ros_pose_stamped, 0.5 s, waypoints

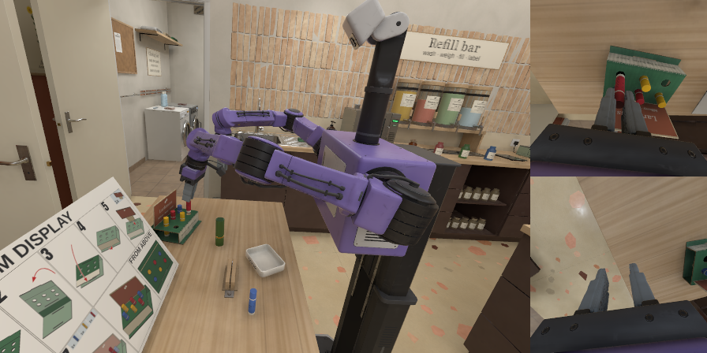R 479 -346 156, 0 0 -100, 17 98 0, 34. L 571 -148 113, 24 -4 -97, 18 98 0, 15. Base. Camera 349 645 512, -5 -93 -36, -100 2 9
right_pose: {position: {x: 0.4794, y: -0.3456, z: 0.1556}, orientation: {x: 0.087, y: 0.996, z: -0.001, w: 0.002}}
right_gripper: {position: 0.0338}
left_pose: {position: {x: 0.5714, y: -0.1482, z: 0.1128}, orientation: {x: 0.092, y: 0.988, z: -0.010, w: 0.122}}
left_gripper: {position: 0.0150}
base: {forward: 0.0000, left: 0.0000, turn_left: 0.000}

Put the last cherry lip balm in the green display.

right_pose: {position: {x: 0.4794, y: -0.3454, z: 0.1556}, orientation: {x: 0.087, y: 0.996, z: -0.001, w: 0.002}}
left_pose: {position: {x: 0.5739, y: -0.1483, z: 0.0745}, orientation: {x: 0.092, y: 0.988, z: -0.010, w: 0.122}}
left_gripper: {position: 0.0000}
